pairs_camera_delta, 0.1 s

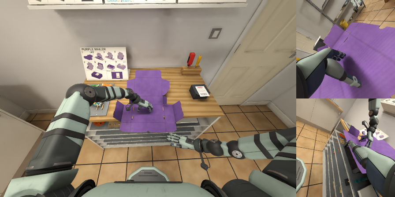R 176 291 589, -27 67 69, -79 -57 25, 24, tips 47 87 63, 23 121 81, 4 126 89, -15 122 82. L -27 91 756, 2 64 77, -100 0 2, 81, tips 13 10 103, 18 -88 105, 4 -90 106, -11 -90 102. Base. Head 0 50. Camera 1519, 0 -64 -77

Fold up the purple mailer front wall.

R: position x=-22 y=+29 z=+21 rotation rx=-1.5 ry=-2.6 rz=+6.0 grip=+1 thumb thumb_x=+0 thumb_y=+0 thumb_z=+0 index index_x=-1 index_y=+0 index_z=+0 middle middle_x=+0 middle_y=+3 middle_z=-4 ring ring_x=+0 ring_y=+0 ring_z=+0 | L: position x=-4 y=-13 z=+17 rotation rx=+0.4 ry=-0.2 rz=-0.7 thumb thumb_x=+0 thumb_y=+0 thumb_z=+0 index index_x=+0 index_y=-2 index_z=+0 middle middle_x=-1 middle_y=+0 middle_z=+0 ring ring_x=+0 ring_y=+0 ring_z=+0 | base forward=+0 left=+0 turn_left=+0.0 | head pan=+0.2 tilt=+0.0
